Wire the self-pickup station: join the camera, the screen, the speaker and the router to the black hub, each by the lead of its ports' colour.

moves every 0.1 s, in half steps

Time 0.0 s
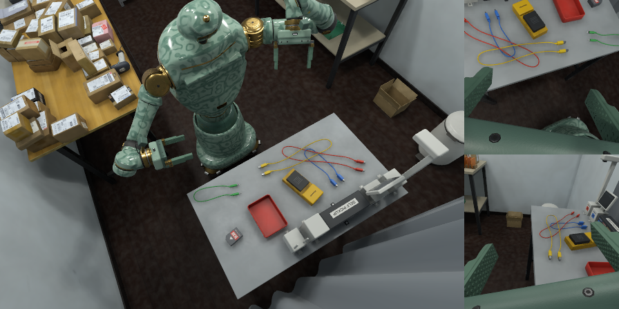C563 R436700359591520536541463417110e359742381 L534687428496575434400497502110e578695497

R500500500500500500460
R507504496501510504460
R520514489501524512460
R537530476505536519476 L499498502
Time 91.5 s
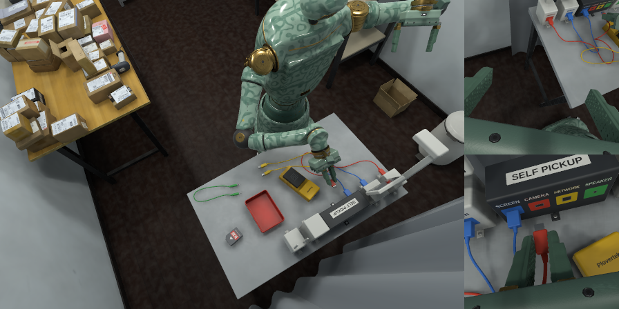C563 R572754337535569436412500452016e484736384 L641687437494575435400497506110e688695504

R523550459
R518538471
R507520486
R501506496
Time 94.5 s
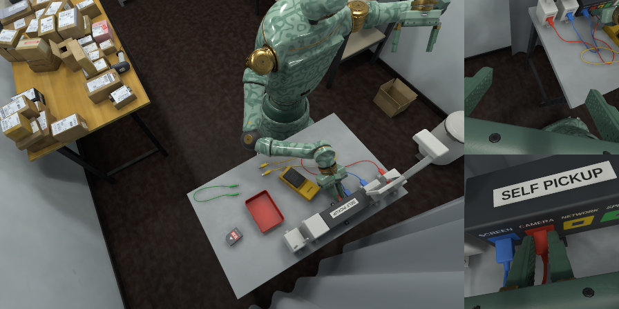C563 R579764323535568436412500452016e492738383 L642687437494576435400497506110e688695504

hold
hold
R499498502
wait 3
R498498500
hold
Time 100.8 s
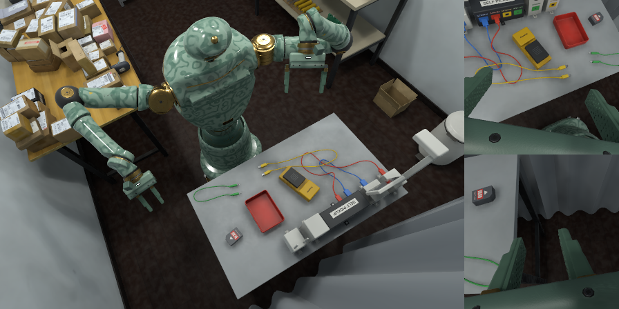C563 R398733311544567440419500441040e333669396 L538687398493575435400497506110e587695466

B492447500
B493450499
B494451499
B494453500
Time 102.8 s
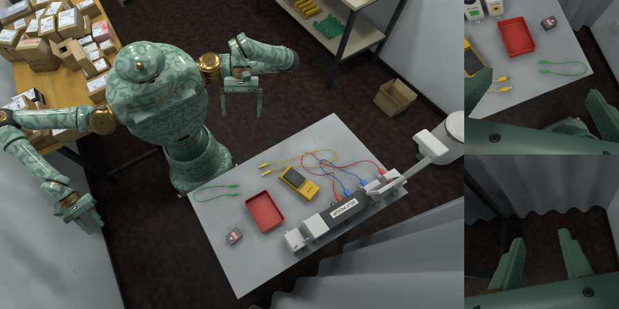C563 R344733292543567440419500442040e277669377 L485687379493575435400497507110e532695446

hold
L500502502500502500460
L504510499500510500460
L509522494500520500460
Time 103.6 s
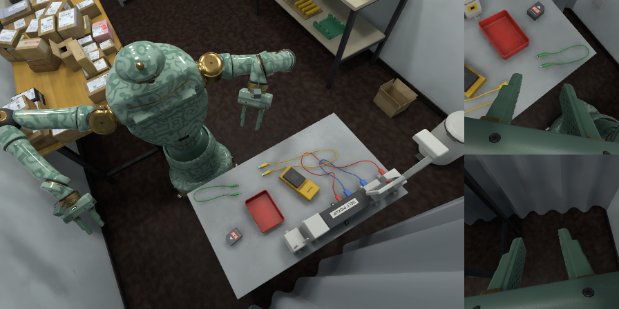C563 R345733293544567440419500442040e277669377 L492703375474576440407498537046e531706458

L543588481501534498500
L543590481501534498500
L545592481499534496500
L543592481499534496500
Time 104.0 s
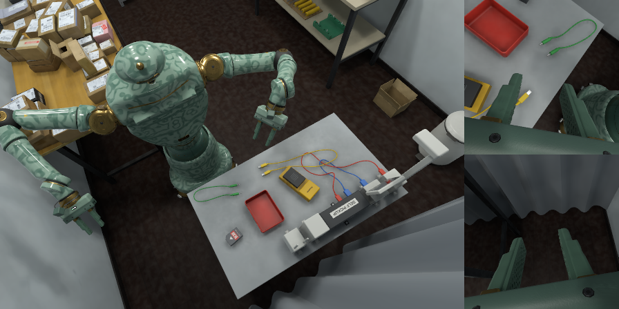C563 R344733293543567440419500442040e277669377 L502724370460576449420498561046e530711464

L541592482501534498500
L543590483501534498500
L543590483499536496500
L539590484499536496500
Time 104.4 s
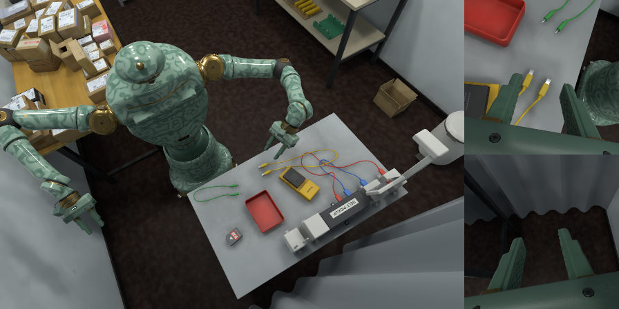C563 R344733293543567440419500442040e277669377 L511744366448577462440499580046e529718458

L534584488499534496500
L531572490499532496500
L521552495501526498500
L510534498501520498500
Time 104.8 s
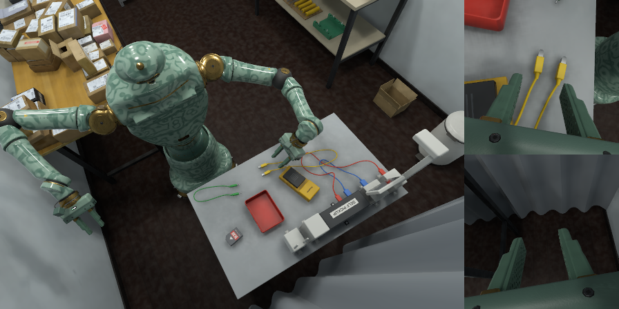C563 R345733292543567440419500442040e277669377 L517758363442577475459499591046e529723448

L504514499
hold
hold
hold
L486510495488498495463
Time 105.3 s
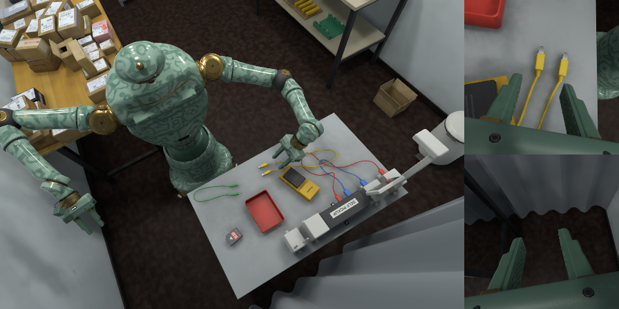C563 R344733293543567440419500442040e277669377 L517759363442578476461500592046e528723446

L471518491477496491500
L462520489472494488500
L462522487472494486500
L466526488475494490500
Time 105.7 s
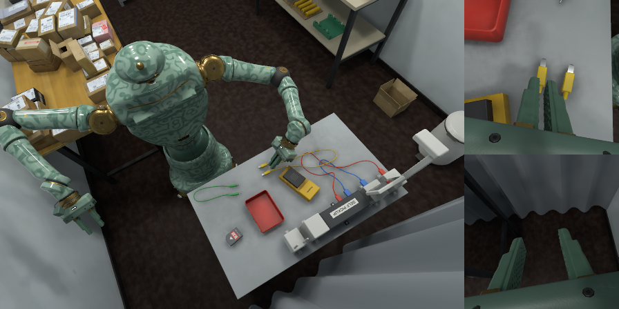C563 R344733293543567440419500442040e277669377 L509764361450576459459521589008e527727455

L473530490482496492500
L482530494491498496500
L491526496
L497516497
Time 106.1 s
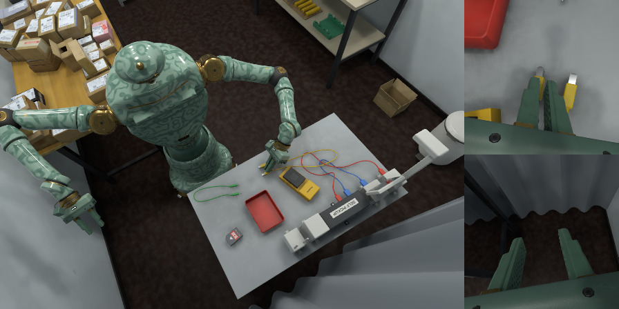C563 R344733293543567440419500442040e277669377 L505769359453574451458530586007e525730458

L501510496502500501500
L502508493516500508500
L504508491530500515500
L503508489535500518500
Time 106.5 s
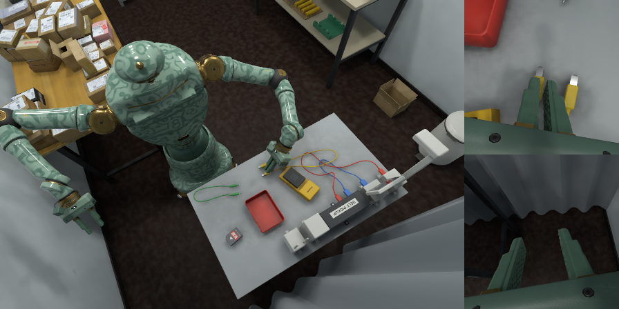C563 R344733293543567439419500442040e277669377 L506769358448575459457518588007e526731453

L503508489537500516500
L503510489537500516500
L505510486530500515500
L507512486507500502500
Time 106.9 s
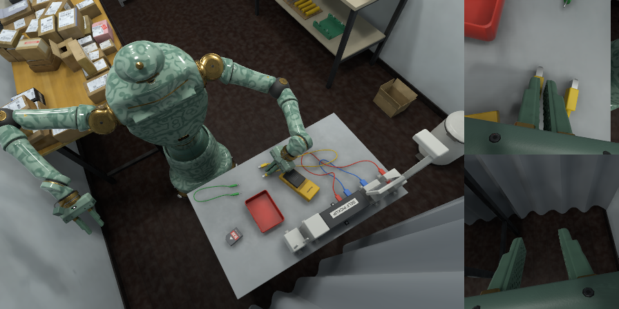C563 R344733293543567439419500442040e277669377 L507768356439576479457490589007e526729439

L505514488480500486500
L502514493469500481500
L504512493469500483500e494520543
L503512495483500488500
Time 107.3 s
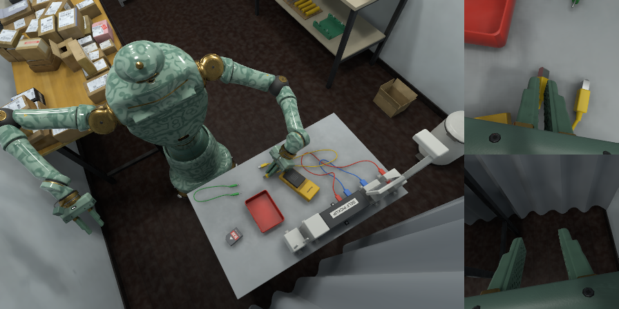C563 R344733293544567439419500442040e277669377 L507769354445576466457509590008e525731446

L501512498
hold
hold
hold
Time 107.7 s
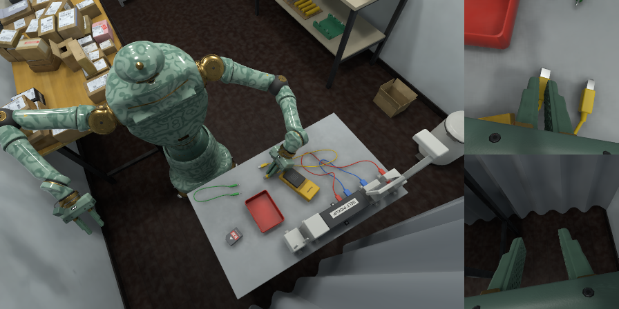C563 R344733293543567439419500442040e277669377 L508769353448576462457515589008e525732446

hold
L499502502491500496492
L497494505484500492500
L493502514490500492500
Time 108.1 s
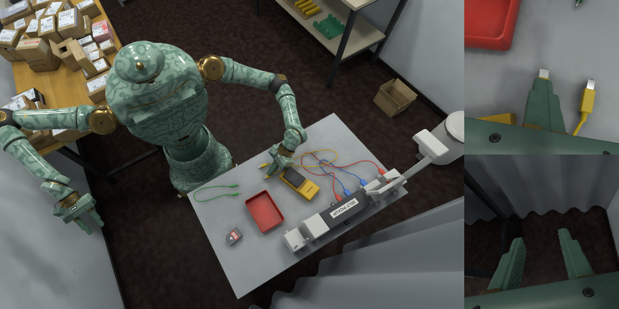C563 R344733293543567440419500442040e277669377 L507769354450575457457522588000e525732450

L494498516
L495500512
hold
hold
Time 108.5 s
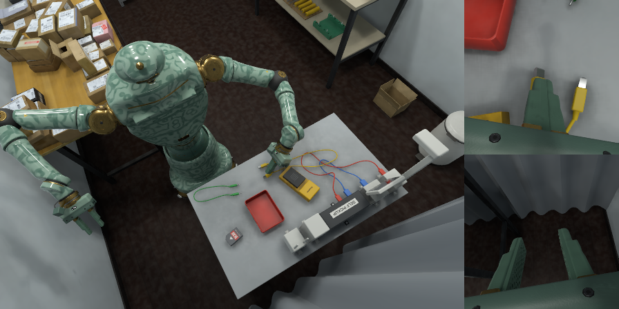C563 R344733293543567439419500442040e277669377 L506768356451575455457525587000e525732453

L499504502500500500516
L499506504
hold
L499500502
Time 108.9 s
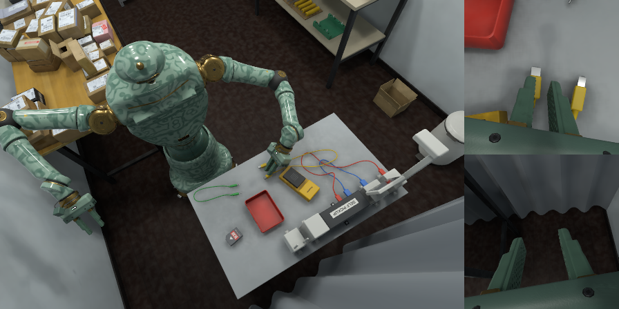C563 R345733293543567440419500442040e277669377 L506769356451575455457525587016e525732454

hold
hold
hold
hold
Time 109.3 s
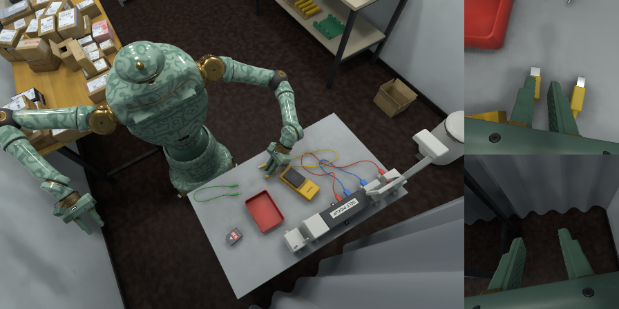C563 R344733293543567440419500442040e277669377 L506769357451575455457525587016e525732454

L502500493
L507500488
L507500486
L505500488502500501500
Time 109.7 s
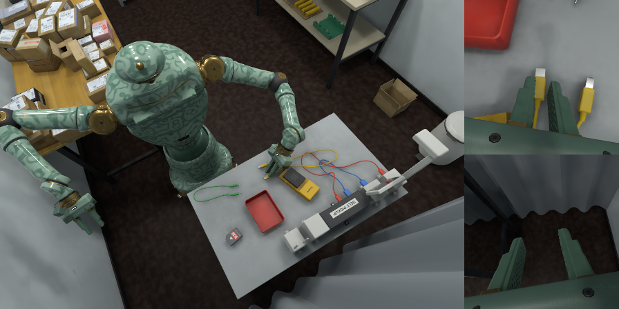C563 R344733292543567440419500442040e277669377 L507769354451575455457525587016e525732452

L504502493512500507500
L503506495523500511500
L500508498528500514500
L498508499526500514500
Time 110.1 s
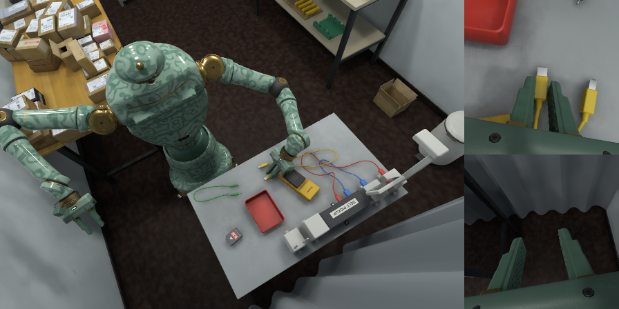C563 R344733292543567440419500442040e277669377 L508771353444577468456505590016e525732443

L498506499516500508500
hold
hold
hold
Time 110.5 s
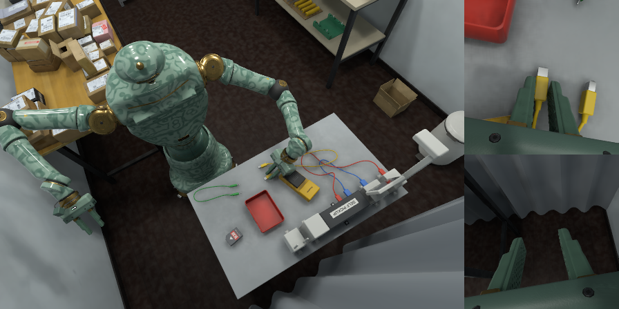C563 R344733293543567440419500442040e277669377 L508771353443577472456500590016e525731440

hold
L500500502500500500497
hold
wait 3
L502502500
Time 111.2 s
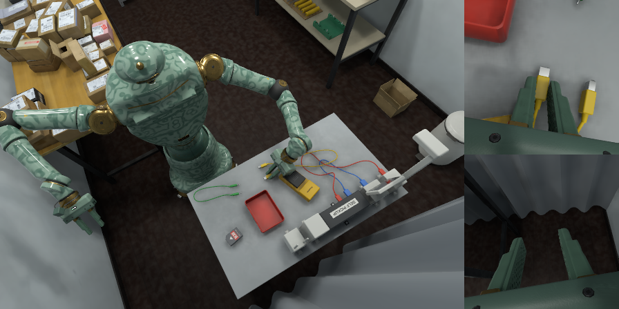C563 R344733293543567440419500442040e277669377 L508771353443577472456500590015e525731440

L502506500
L500510502
L500512502
hold
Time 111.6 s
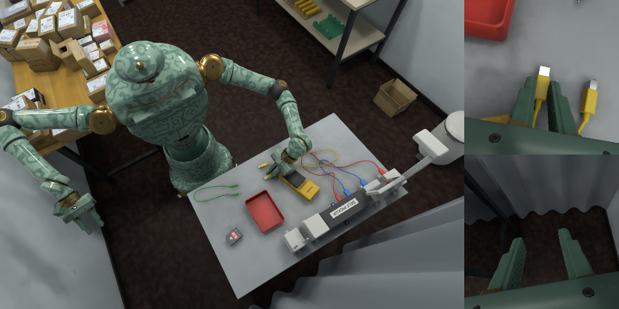C563 R344733293543567440419500442040e277669377 L508772353442577472456500590015e525731440

hold
L498506500500500498493
L498506500500500498493
L500504500502500500493
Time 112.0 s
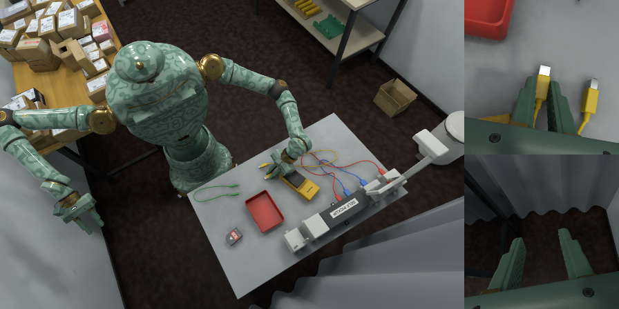C563 R344733293543567440419500442040e277669377 L508772353443577471456501590014e525732440

L500482502
L503452503500496500500
L505420505495490505500
L508402508492484510500
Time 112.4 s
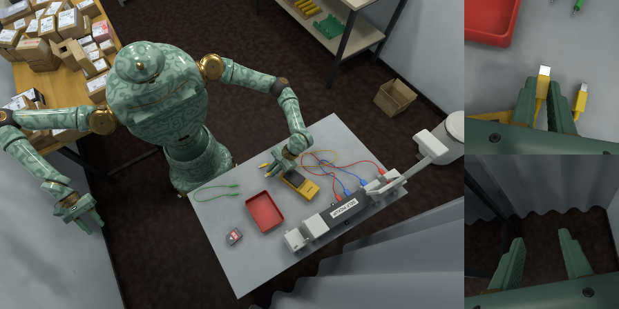C563 R344733292543567440419500442040e277669377 L509763354443576469453501588014e526728442

L512394507491478515500
L514392507490474517500
L517392504488470517500e505486536
L523392503485466516500e503490536
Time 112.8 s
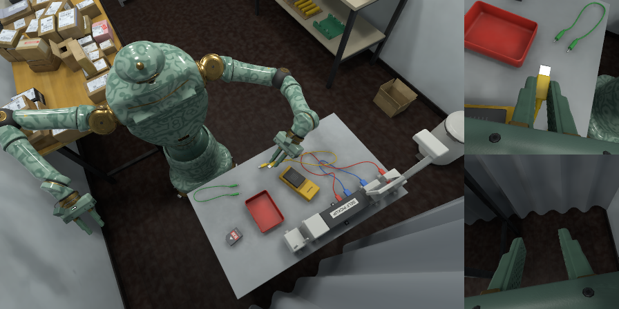C563 R345733293543567440419500442040e277669377 L512740355443567452437501577014e528723450

L534396498481460517500
L543402492481452515500
L555428482482448513500
L568458473485444508500
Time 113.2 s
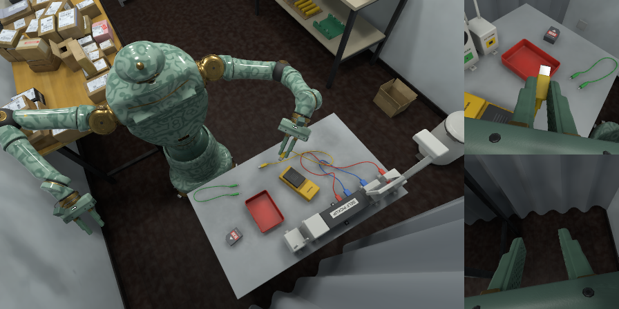C563 R345733293543567440419500442040e277669377 L520721354455555430416501555014e529721458

L575500463493442504500
L580534456498442500500
L575560455503448497500
L568574457510456498500
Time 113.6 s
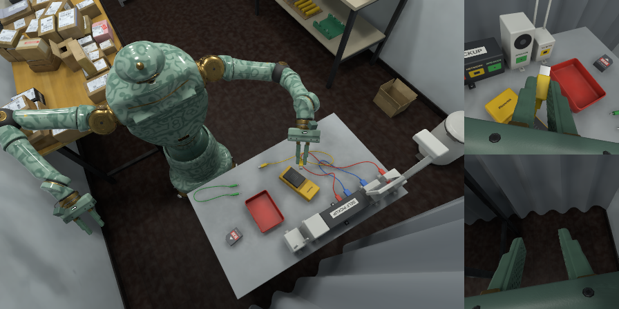C563 R344733293543567440419500442040e277669377 L538725344490551415401500511014e528724457

L562584458514460499500
L558588459516462498500
L555592462518464500500
L551592463521466503500
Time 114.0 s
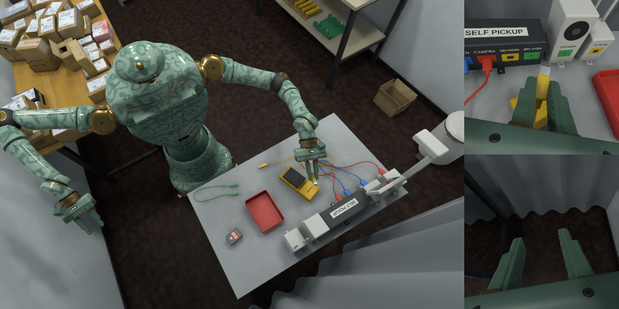C563 R344733293543567440419500442040e277669377 L549740335512559420401500486014e526729446

L549590463521466503500
L543584465519466504500
L534568471518470506500
L526550479518474506500
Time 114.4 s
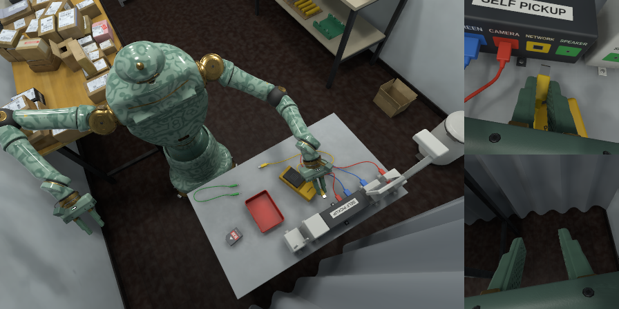C563 R344733292543567440419500442040e277669377 L560758327527570434408500462014e522732430

L514528488511484503500
hold
hold
L498500500502500500500
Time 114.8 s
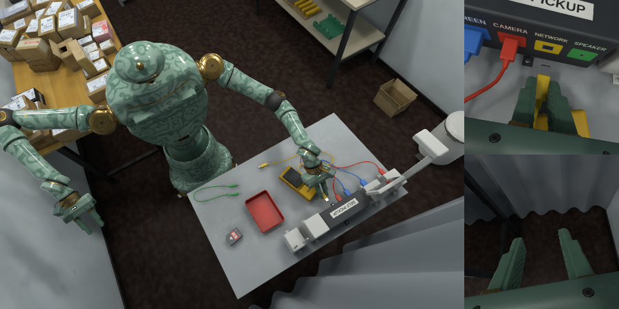C563 R344733293543567440419500442040e277669377 L563763325532574441412500453014e521732425

hold
hold
L506500490e501490487
L513500478500498500500e500480475
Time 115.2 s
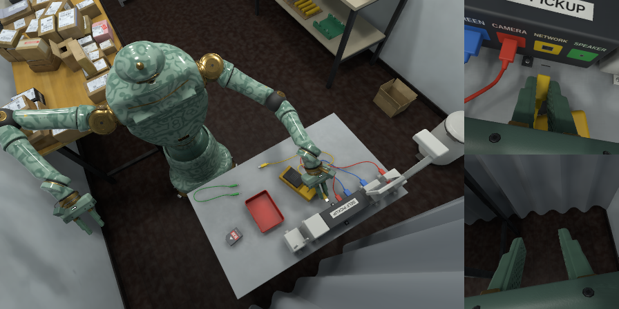C563 R344733293543567440419500442040e277669377 L563763324532575442412501453014e521731424

L513500478e498482474
L510500483500498500500e497486478
L509498485e495488481
L507498488e496490484
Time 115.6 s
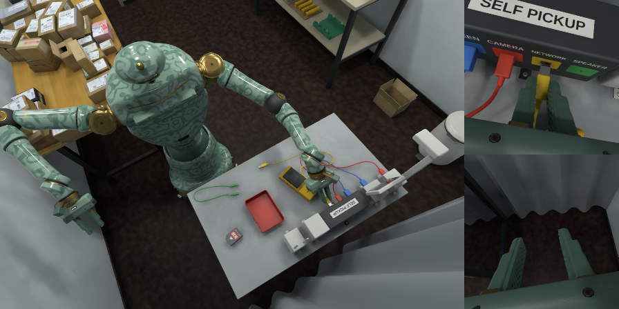C563 R344733293543567440419500442040e277669377 L565764319532575443413500451014e520727418

L504498493e498494492
Le500498498
hold
hold
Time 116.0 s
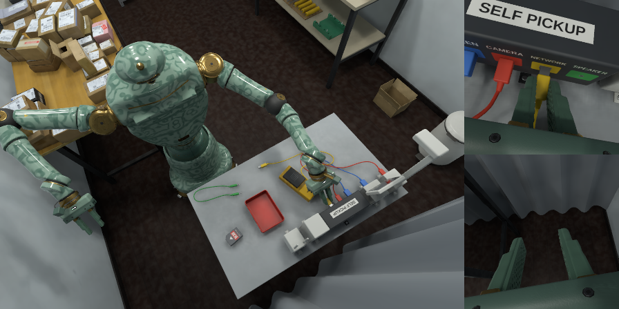C563 R344733293543567440419500442040e277669377 L566763318532575443413501451014e520726417

L506498490
L510498483498498499500
L513500478498498499500
L515500476
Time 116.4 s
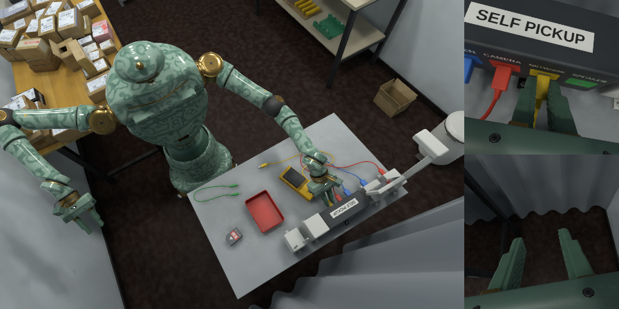C563 R344733293544567439419500442040e277669377 L567763316532576443413500451014e518725413

L514500480
L511500485
L507500494
L502500501
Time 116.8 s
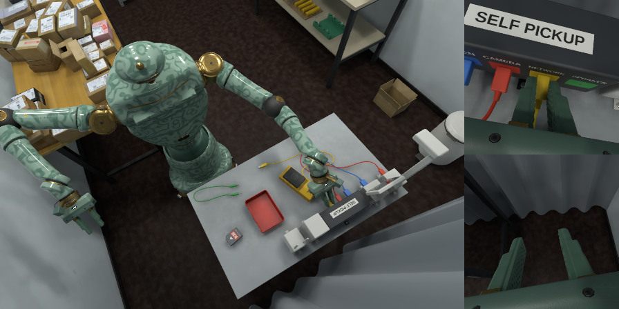C563 R344733293543567440419500442040e277669377 L567763316532576443413500451014e518725413

L500500502
hold
hold
L498498500
L499498502
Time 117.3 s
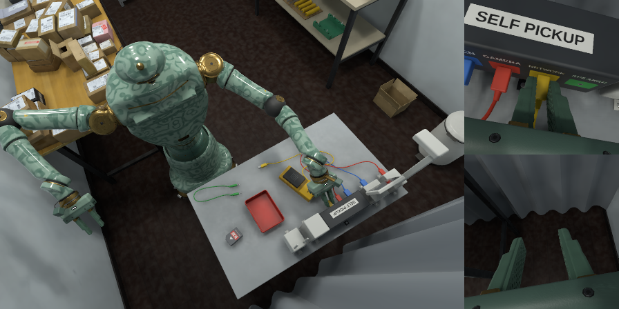C563 R344733292543567440419500442040e277669377 L567763316533575442413501451014e519725414

hold
hold
L497498505500500500526
hold
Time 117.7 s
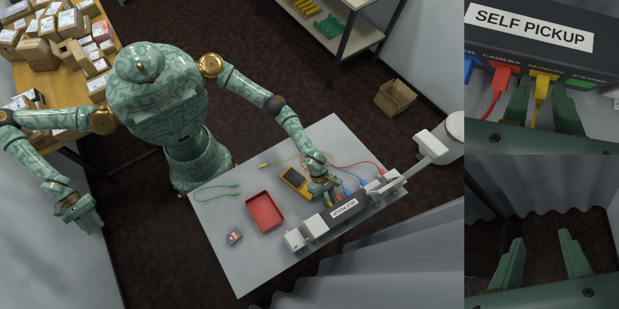C563 R345733292543567440419500442040e277669377 L567763316533575442413501451039e519726415

L499498504
hold
L494490508500502500500
L479472526500504500500
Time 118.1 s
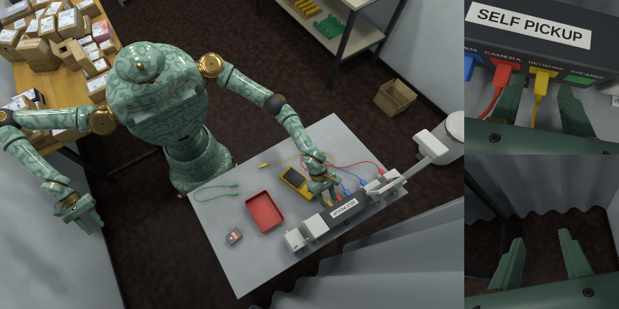C563 R345733292543567440419500442040e277669377 L566762318532575442412501452040e520726416

L461462544500518500500
L440462560500538502500
L428472567500554502500
L424480568500560502500
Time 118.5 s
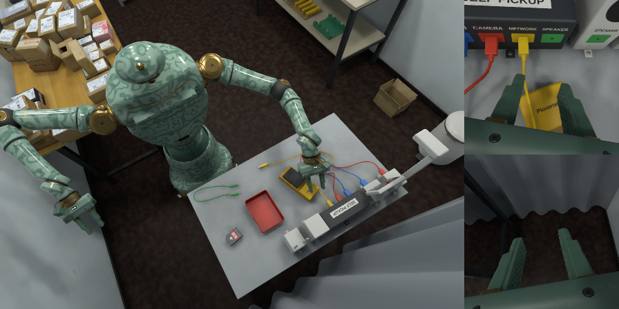C563 R345733293544567440419500442040e277669377 L555756330518575436403501475040e526725435

L423488566502562501500
L423492566502562501500
L425496564502562501500
L427498563500562500500
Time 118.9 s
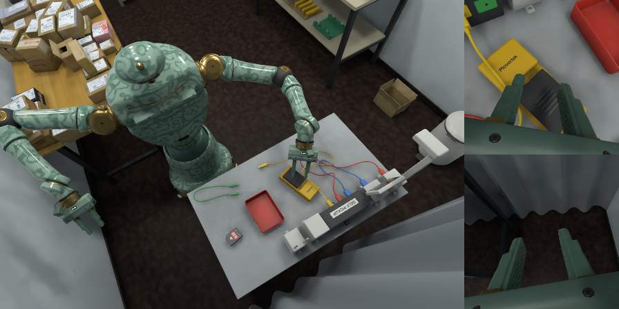C563 R344733293543567440419500442040e277669377 L536754346484576437403501526040e529722450

L429500563500562500500
L433504562502562501500
L435506561504562501500
L436508559502562500500
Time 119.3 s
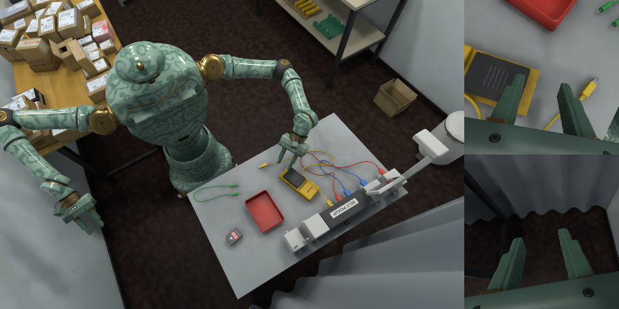C563 R344733293543567440419500442040e277669377 L523756358461577449421501562040e529719457

L443510555502562500500
L452514549502558500500
L462514538502552500500
L475512525500540502500
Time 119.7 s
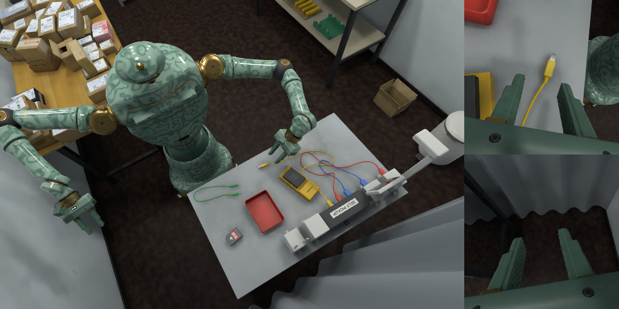C563 R344733293543567440419500442040e277669377 L513758369445578471454501589040e530718457

L487508514500526502500
hold
hold
hold
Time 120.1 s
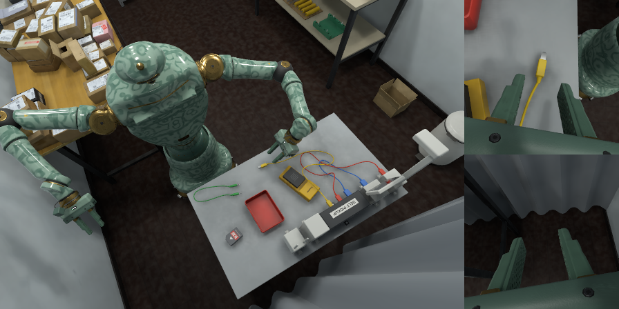C563 R344733293543567440419500442040e277669377 L512759370441578477465501594040e530718455

L489506498490500494469
L478514495479500491500
L472516496472500488500
L470518495470500489500
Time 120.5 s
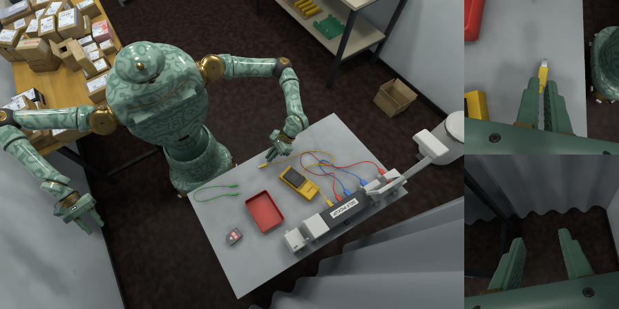C563 R344733293543567440419500442040e277669377 L507763369447577465465518592008e529719460

L474522494477498491500
L478528495484498494500
L485526497491500496500
L492526500
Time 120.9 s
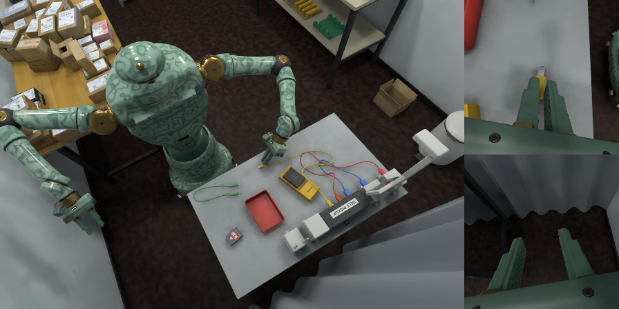C563 R344733293543567440419500442040e277669377 L502769368450575456466529589008e528720465

L497516497
L501504494502500501500
L502502493516500506500
L502502493530500511500
